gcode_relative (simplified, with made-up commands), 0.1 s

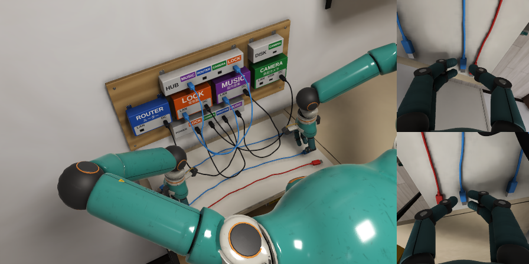R 406 -232 57, 3 -11 -99, 99 -15 5, 18, tips 0 -18 146, 12 17 147, -12 16 147. L 398 267 55, 2 10 -99, -97 -25 -5, 21, tips 0 19 146, 12 -18 147, -12 -18 147. Base. Camera -198 363 980, 66 -23 -71, -42 -90 -11

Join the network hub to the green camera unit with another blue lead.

T1 G91 G1 X-0.4 Y-0.5 Z-1.4 A-0.1 B0.0 C0.5 S18.0
T1 M100 (index) 0.0 1.1 0.0
T2 G91 G1 X0.4 Y0.2 Z-1.9 A0.0 B0.0 C0.0 S20.4
